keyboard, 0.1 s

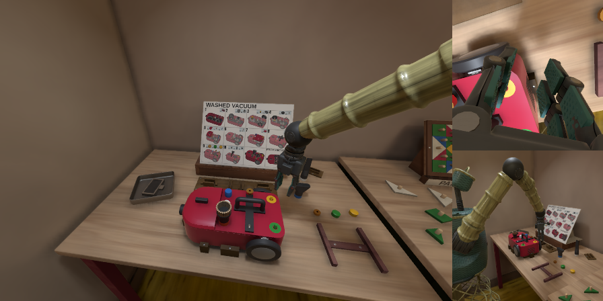R 234 456 470, 0 100 0, 77 0 -64, 39. Base. Camera 624, 0 52 85, 100 0 0

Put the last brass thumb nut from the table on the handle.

> d13 f6 q7
